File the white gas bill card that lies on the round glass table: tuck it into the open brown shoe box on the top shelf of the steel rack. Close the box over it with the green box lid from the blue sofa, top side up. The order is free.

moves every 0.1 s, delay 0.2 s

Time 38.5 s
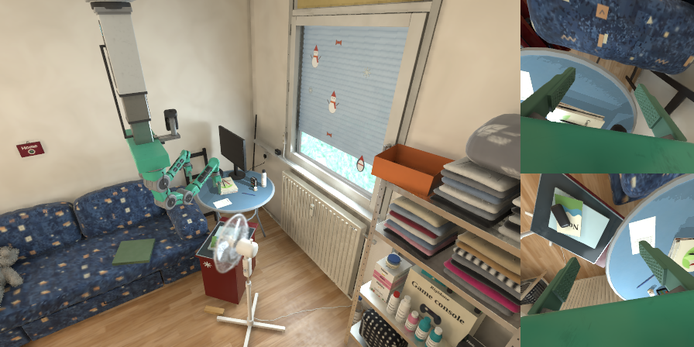C529 R404810737500600500450500587104e358772658 L324831822500600500450500587104e285794739

hold
R500503500 L500503500
R500510500e500509500 L500510500e500509500
R500519500e500518500 L500518500e500518500
R500525500e500524500 L500525499e500524500
R500525500e500524500 L500526500e500523499
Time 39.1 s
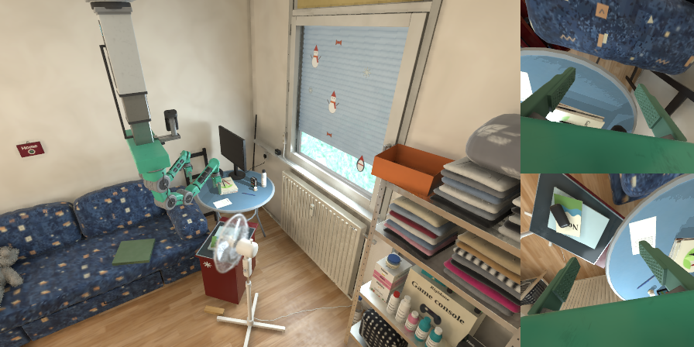C529 R404814737500600500450500587104e358776658 L324835822500600500450500587104e285797739

R500522500e500523500 L500524500e500522500
R500516500e500520500 L500516500e500521501
L500507500
R500502500
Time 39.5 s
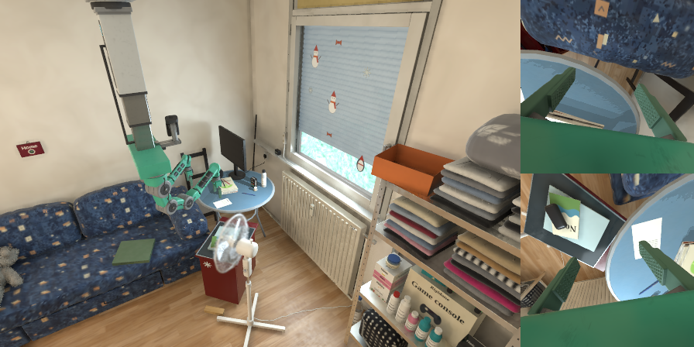C529 R404823737500600500450500587104e358785658 L324845821500600500450500587104e285806739

hold
hold
hold
R502500499 L500500500500501500460
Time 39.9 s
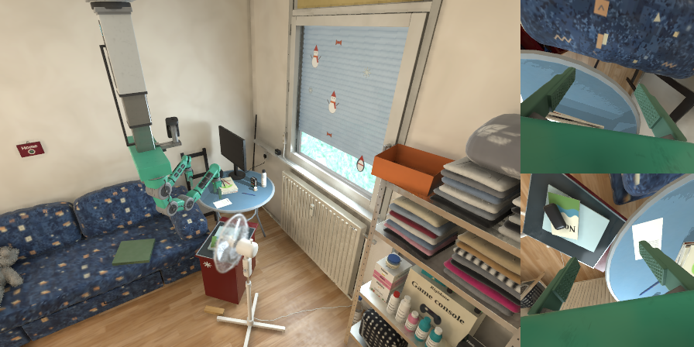C529 R404823737500600500450500587104e358786658 L324845822500600500450500587104e285807739

R511500494500503500500 L503501500501506501460
R523500487500506500500 L507503500502513502460
R538500476500509500500 L512505499502522504500
R548499468500512500500 L516505499503529505460
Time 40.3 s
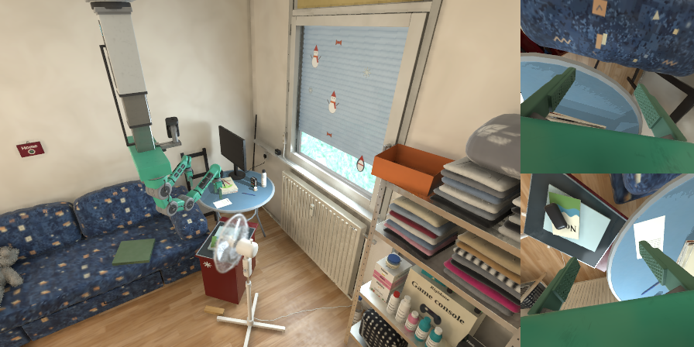C529 R408824734500600500454500589104e360786657 L325845822499600501458498591097e286807739

R551499462500513500500 L518504500503532506460
R549499461500513500500 L518505499503532507460
R539500466500511500500 L518505499503532507460
R528500475500508500500 L519505499503532506464
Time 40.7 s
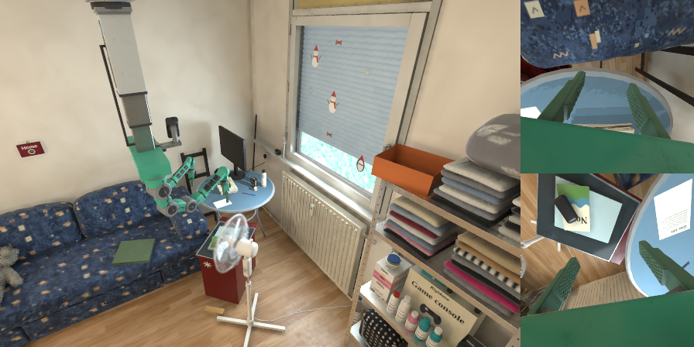C529 R427823719500600500470499595104e366786652 L332847821492599507500493600062e288807738

R515500486 L520504499503533506500
R505500495499502499500 L520504499502532507500
L521504498502532508500
R499500501500500500500 L521504498502532508500
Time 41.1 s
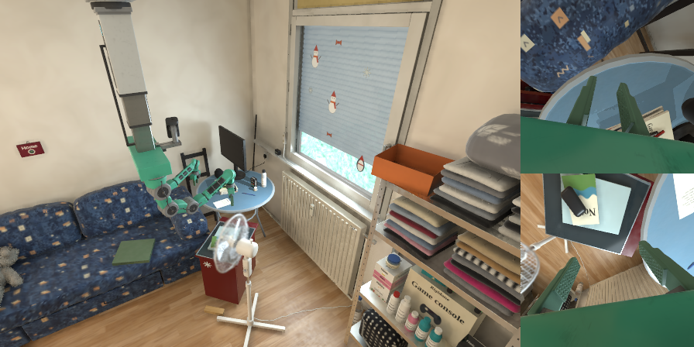C529 R435823712499600501477499597104e369786650 L339849820489598515540491591030e290806738

L523504497503533507500
L523505496503532507500
R500501500 L523505495502532508500
L524504495502531509500
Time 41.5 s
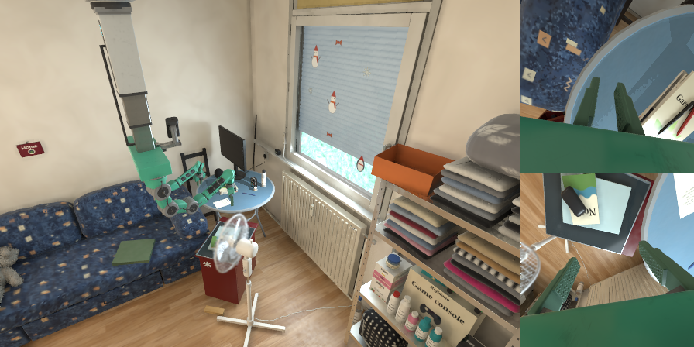C529 R435823712500600500477500597104e369786650 L349851819487596525581496559026e292806736

L525504495503532509500
L525505493503532509500
L525505492503532509500
L526505491503531510500
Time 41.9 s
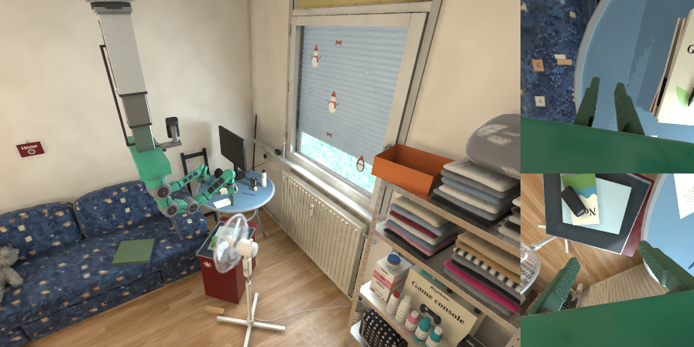C529 R435823712500600500477500597104e369786650 L357852817487593533597505523026e294806735

L527505491503531510500
L528505490503532510500
L527505488503531510500
L527506487504531511500
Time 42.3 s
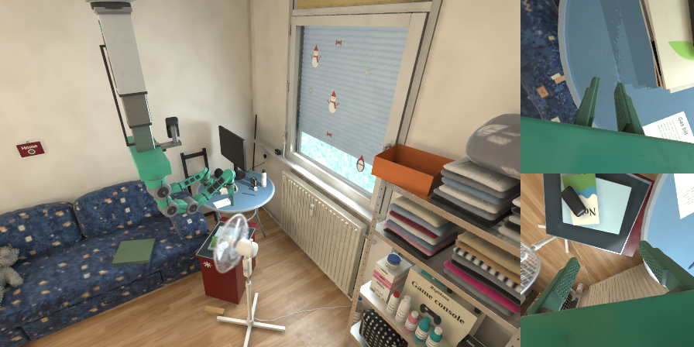C529 R435823712500600500477500597104e369786650 L368854813491590542596519480026e296806733

L528506486504531511500
L528506485505531511500
L528506484505531511500
L528506482505531512500
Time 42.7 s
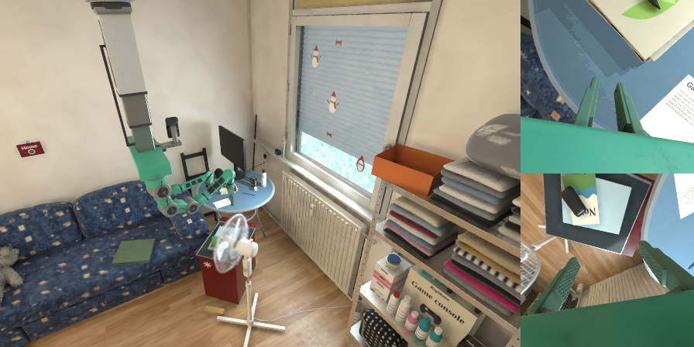C529 R435823712500600500477500597104e369786650 L379857807498587550574535443026e297806731

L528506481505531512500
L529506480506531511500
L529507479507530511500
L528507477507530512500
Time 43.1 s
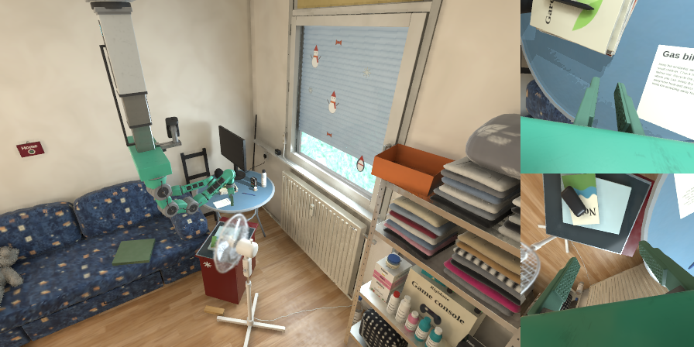C529 R435823712500600500477500597104e369786650 L390859800507583555537550421026e299806729

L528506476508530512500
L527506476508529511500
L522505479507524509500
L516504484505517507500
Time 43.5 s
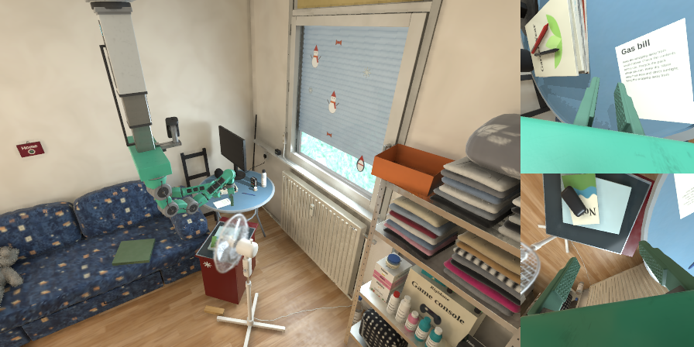C529 R435823712500600500477500597104e369786650 L402862790518578559493561421026e300806727

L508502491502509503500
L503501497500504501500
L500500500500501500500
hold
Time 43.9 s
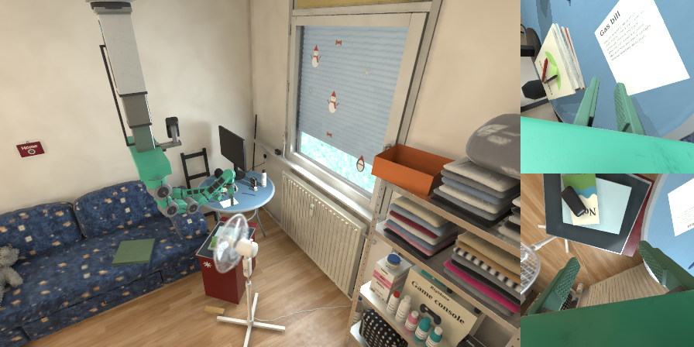C529 R435823712500600500477500597104e369786650 L407863784524577560472564429026e300806725

hold
L509501501500503500500
L520502502500506500500
L534503503500510500500
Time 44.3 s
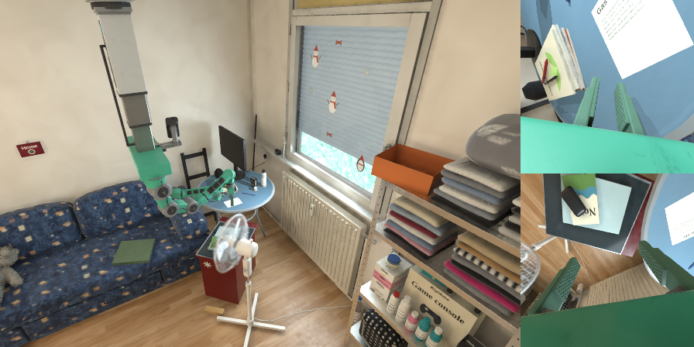C529 R435823712500600500477500597104e369786650 L408863784524576560471564429026e300806725

L543504503500512500500
L542508502500513500500
L536511501499511499500
L520515500499507499500
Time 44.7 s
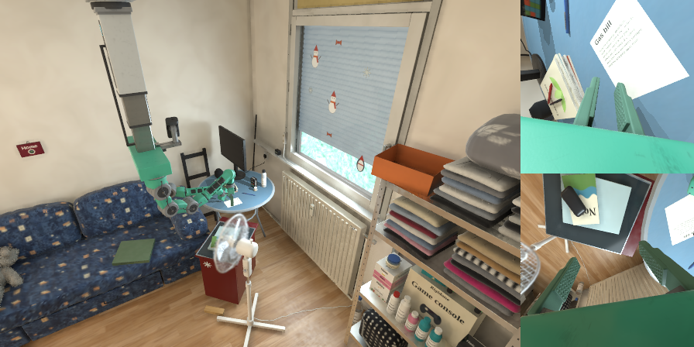C529 R435823712500600500477500597104e369786650 L424865785533576555460565435026e312802728

L508516500
L500515499500501500500
L498512498
L490507493
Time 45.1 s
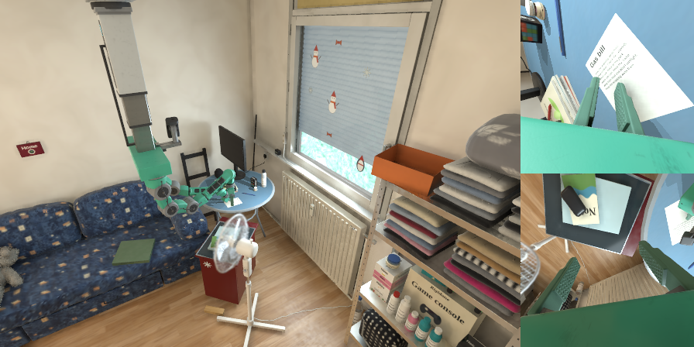C529 R435823712500600500477500597104e369786650 L429871785537577553456564437026e316800730

L480506486
L471507481
L469507480
L469507481
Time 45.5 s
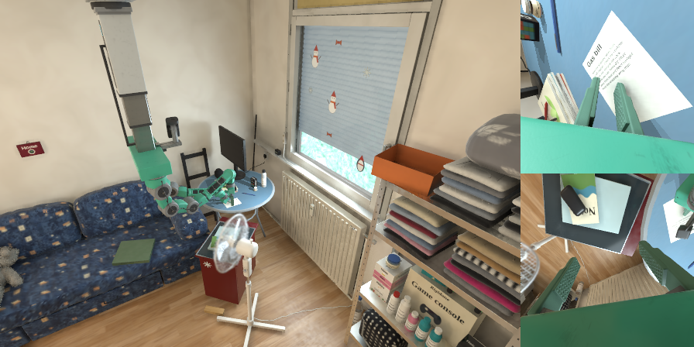C529 R435823713500600500477500597104e369786650 L424872781538576553457565438025e309803727

L470507480
R499500499 L469507480
L469507480
L469508480
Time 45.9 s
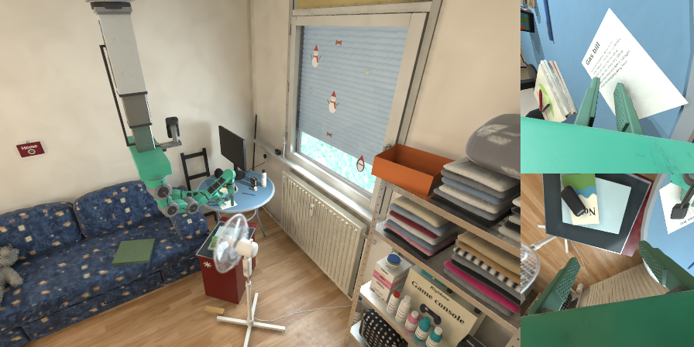C529 R435823713500600500477500597104e369786650 L415871775538576553457565438025e300807725

L470506481
L477496485500499501500
L485486488502500500500
L488484481508500496500
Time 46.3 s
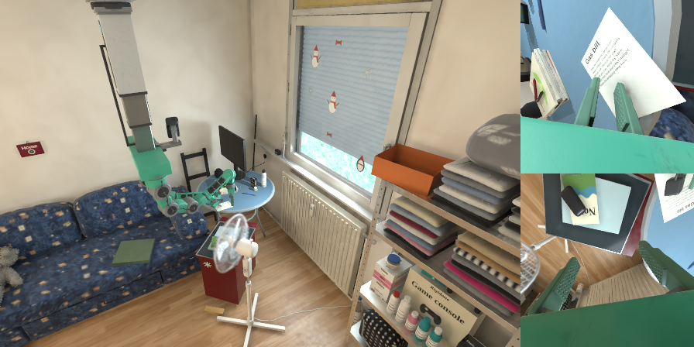C529 R435823713500600500477500597104e369786650 L403871768538576553457565437026e287809722

L486489471513500492500
L480497461515499490500
L479497460516500489500
L480496461516500489500
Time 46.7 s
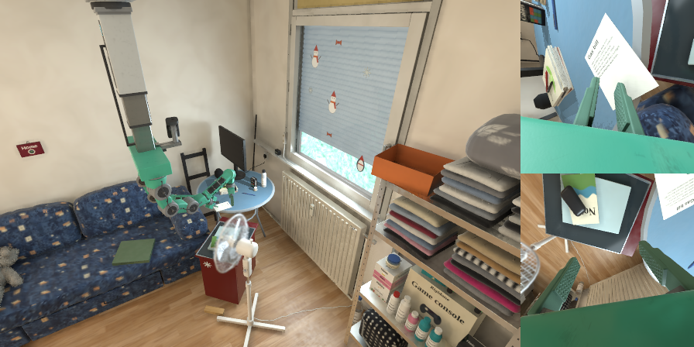C529 R435823712500600500477500597104e369786650 L397866758544564563463577447026e276810720

L481497463516500490500
L484497468513500491500
L488498476510500493500
L494498488
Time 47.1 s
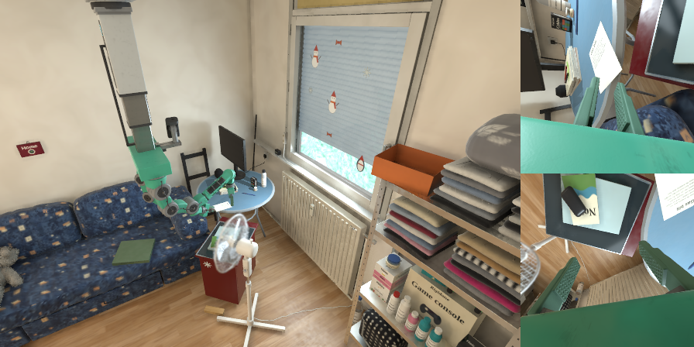C529 R435823712500600500477500597104e369786650 L389865743552543574475590465026e270810722

L498500496
hold
L500500500501500500500
hold
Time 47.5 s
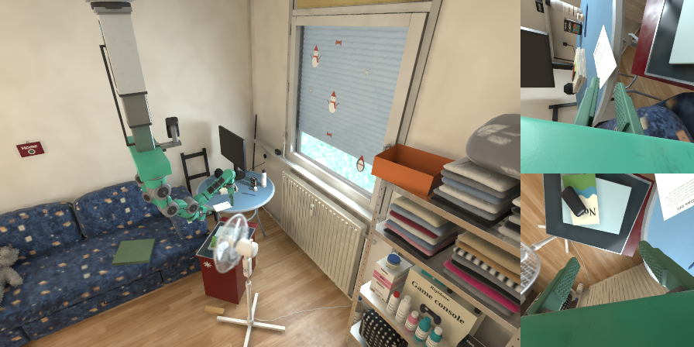C529 R435823712500600500477500597104e369786650 L387865740553538576479593469026e270810723

hold
hold
L502503500503499498500
L504506501506499496500
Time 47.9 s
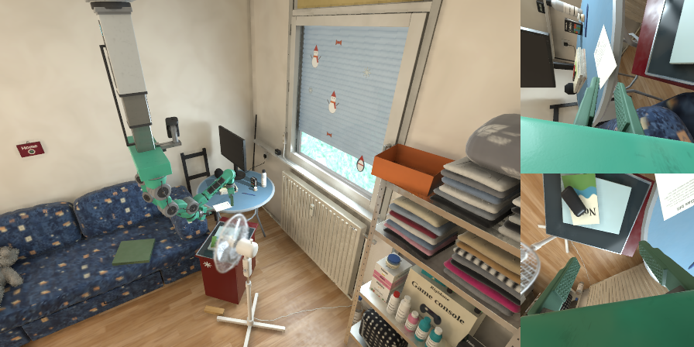C529 R435823712500600500477500597104e369786650 L387865740553537576479593470026e270810723

L507509501511499493500
L509510502514500491500
L510511501515500490500
L511510501515500490500
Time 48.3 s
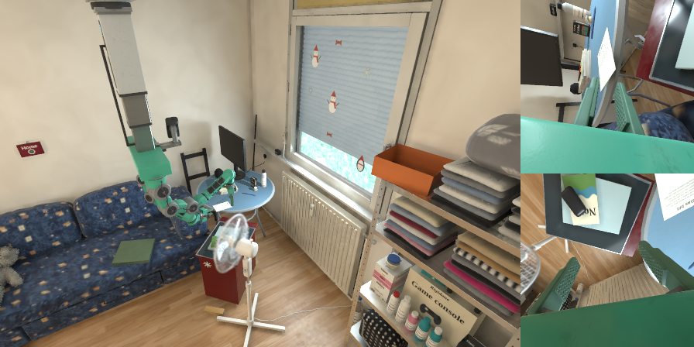C529 R435823712500600500477500597104e369786650 L389867740554525580486597480026e274811721

L513508507512500492500
L514506515508500495500
L515504521
L514503522501500499500
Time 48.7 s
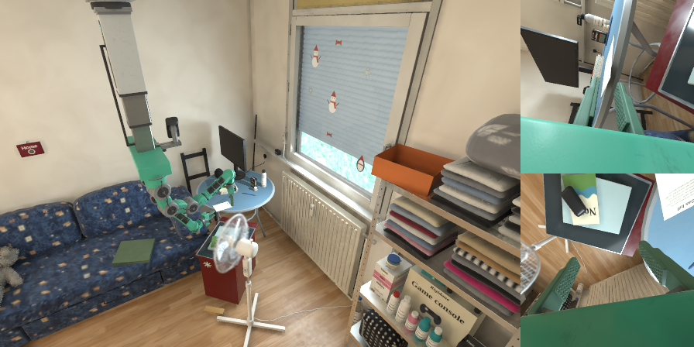C529 R435823712500600500477500597104e369786650 L394871742556502583499600498026e288811716

L512501519
L508501513
L504501507
hold
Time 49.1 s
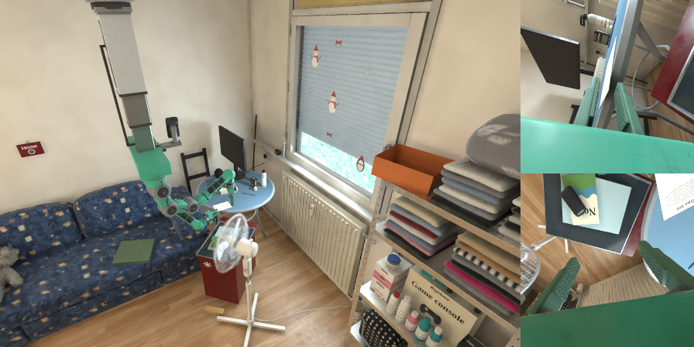C529 R435823712500600500477500597104e369786650 L400872751556500583501600500026e296810715

hold
hold
L500500500500500500474
hold
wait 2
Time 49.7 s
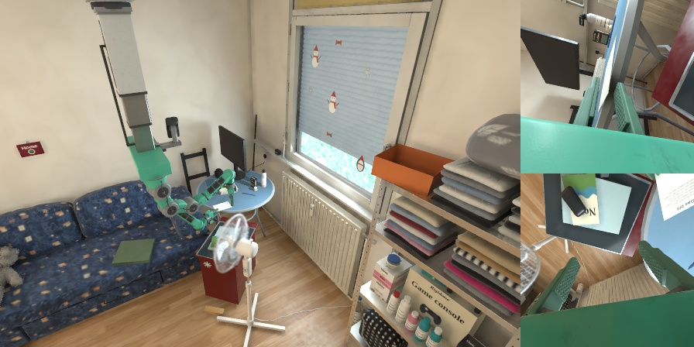C529 R435823712500600500477500597104e369786650 L401872751556500583500600500026e296810715

hold
hold
hold
hold
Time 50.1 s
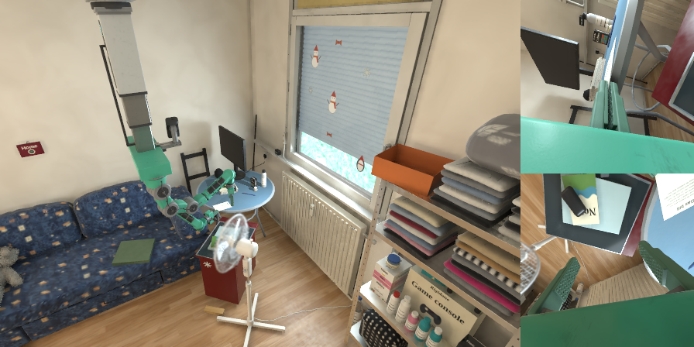C529 R435823712500600500477500597104e369786650 L401872751556500583500600500000e296810715

hold
hold
L500495500
L500487500
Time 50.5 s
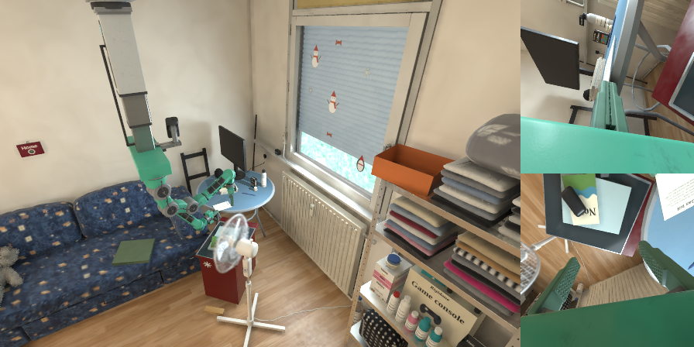C529 R435823712500600500477500597104e369786650 L401872751556500583500600500000e296810715

L499476501
L497464502
L495454504
L493447507
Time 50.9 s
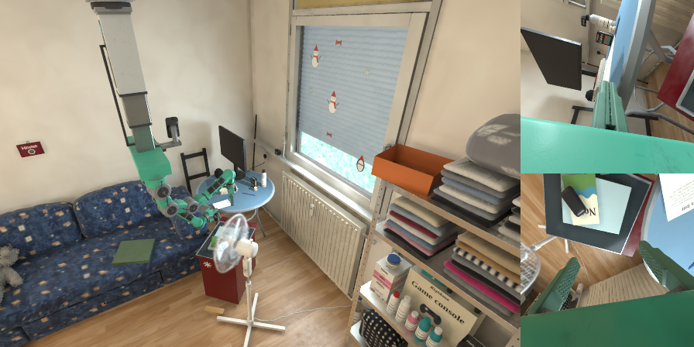C529 R435823712500600500477500597104e369786650 L400863751556500583500600499000e288811717

L491445509
L490444510
L490443510
L490443511
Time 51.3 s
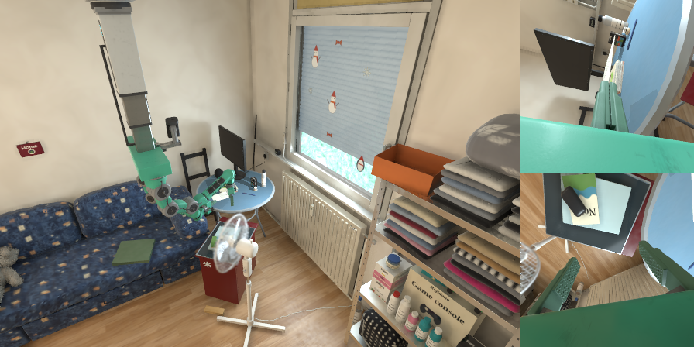C529 R435823712500600500477500597104e369786650 L397841755556501583500600499000e274811721

L490444510
L490444510e482498502
L491450509e487498501
L493460507e491498500
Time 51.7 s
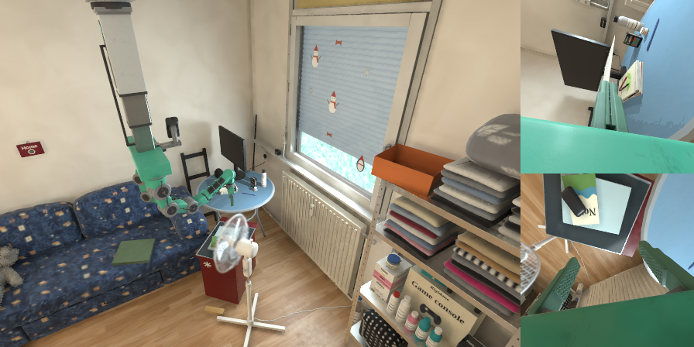C529 R435823712500600500477500597104e369786650 L393821758556500583500600499000e266809722

L496474504e496498500
Le499500500
hold
L500500500
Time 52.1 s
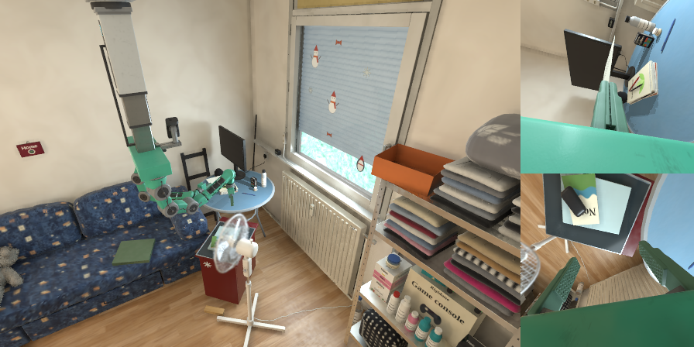C529 R435823712500600500477500597104e369786650 L391807761556500583500600500000e262808722

hold
hold
B497501503
B491503509
B484505516
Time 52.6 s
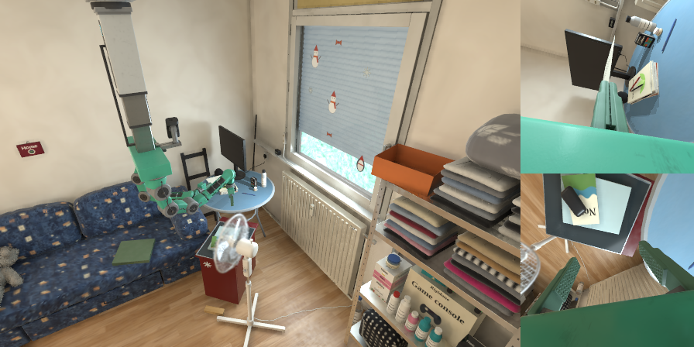C529 R434823713500600500477500597104e369786650 L391807761556500583501600500000e261808722

B477507523
B470509529
B465510535
B460511540
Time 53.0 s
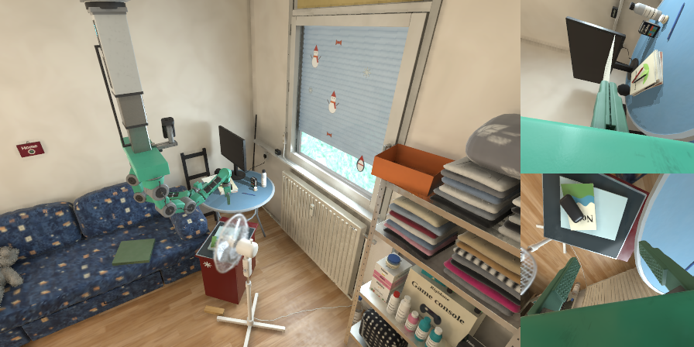C529 R422823719500600500471500596104e360786652 L375807764550500586501600500000e249808717

B454513546
B448514551
B444515555
B441516559
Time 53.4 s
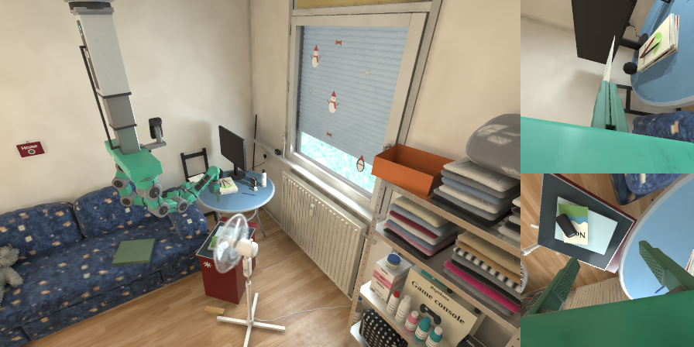C529 R395823729500600500458500591104e343786654 L342806767538500592501600500000e223808703

B437517563
B434517566
B432517568
B430518570
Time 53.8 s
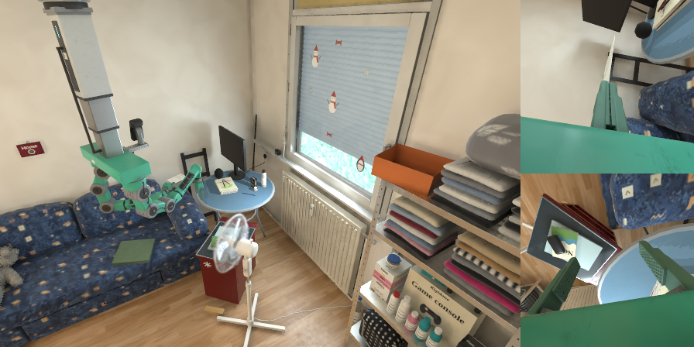C529 R361823735500600500444500583104e325786654 L303806765523500597501600500000e200808686

B428518571
B429518570
B428518571
B431518568
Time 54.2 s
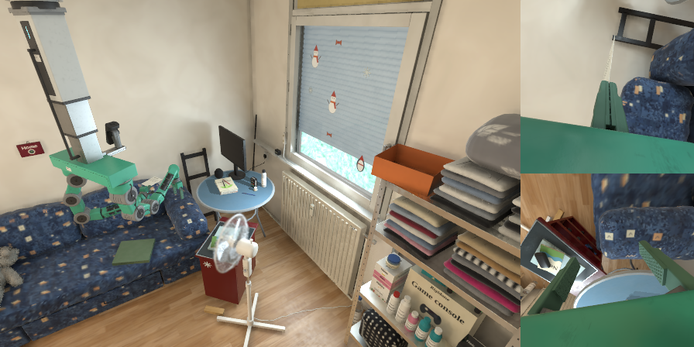C529 R310823735500600500426500567104e292786646 L247807751500500600500600500000e162808645

B433517567
B435517565
B438516562
B441516558
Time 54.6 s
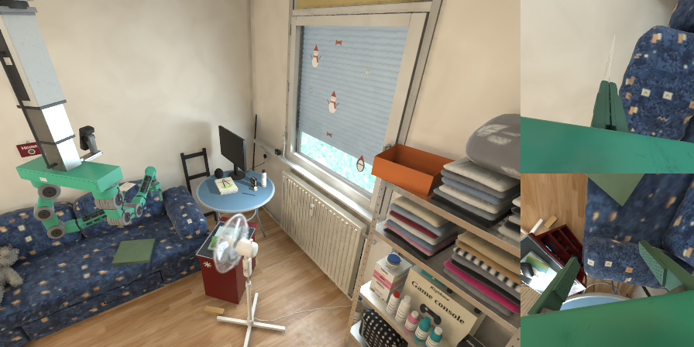C529 R268823725500600500414500551104e268786635 L203807728479500598500600500000e141808608

B445515555
B450514550
B455512545
B459511541
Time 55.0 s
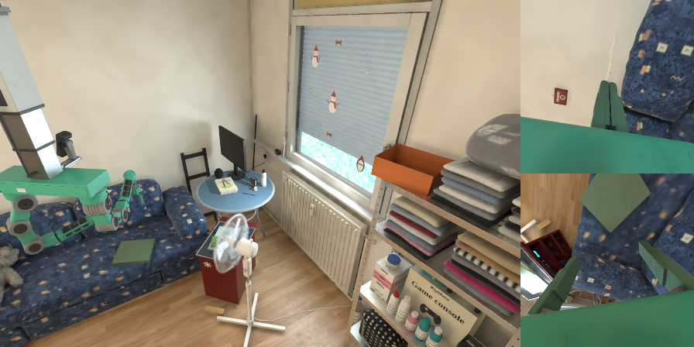C529 R235823711500600500407500536104e250786622 L171807702464500593500600500000e130808574

B465510535
B472509528
B478507522
B485505516
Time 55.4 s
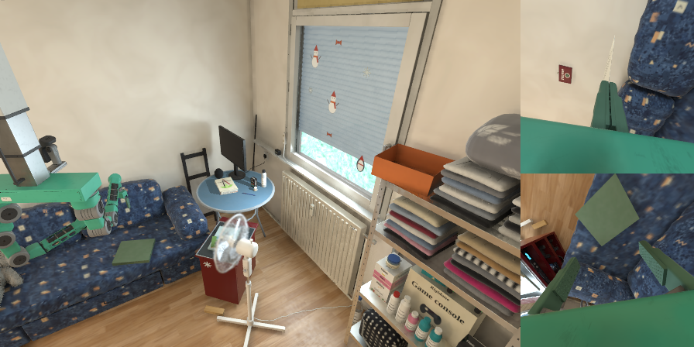C529 R217824700500600500404500527104e242786614 L154807685455500589500600500000e126808556

B491503509
hold
hold
hold
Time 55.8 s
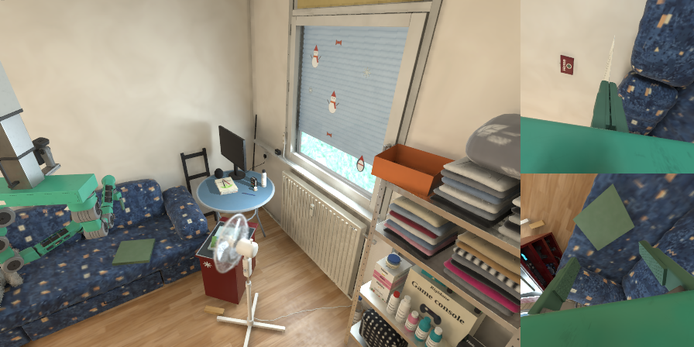C529 R210823695500600500403500523104e237786609 L147807677451500587500600500000e125808545

hold
hold
R500501500 L500501500
R500504500e500504500 L500504500e500504500
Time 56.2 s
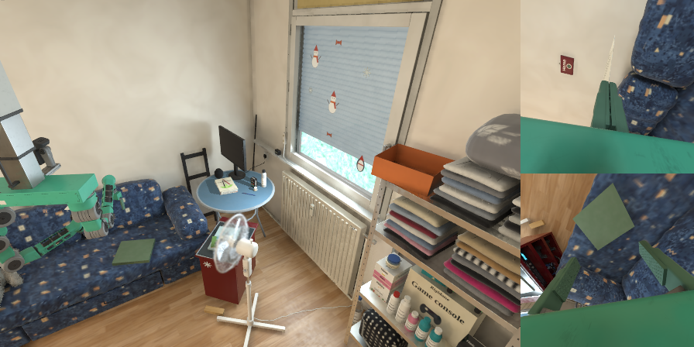C529 R210823695500600500403500523104e237786609 L148807678451500587500600500000e125808545

R500509500e500509500 L500509500e500509500
R500515500e500515500 L500514500e500515500
R500519500e500519500 L500519500e500519500
R500523500e500523500 L500524500e500522500
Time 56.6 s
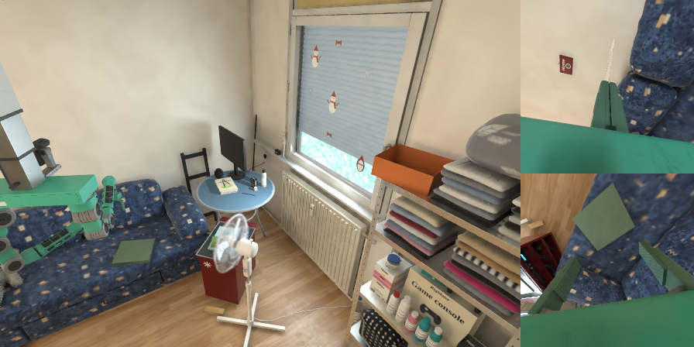C529 R210826695500600500403500523104e237788608 L148809678451500587500600500000e125810545

R500528500e500525499 L500528500e500523500
R500528500e500525499 L500527500e500523500
R500524500e500523500 L500524500e500523500
R500521500e500522500 L500521500e500523500
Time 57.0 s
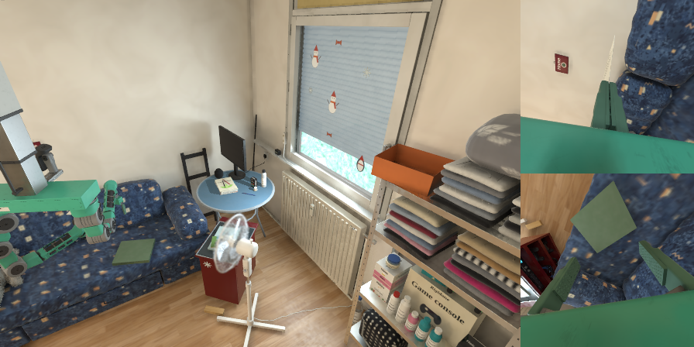C529 R211838695500600500403500523104e237800608 L148821678451500587500600500000e125821545

R500521500e500523500 L500522500e500523500
R500522500e500523500 L500523500e500523500
R500523500e500523500 L500524500e500523500
R500523500e500523500 L500523500e500523500
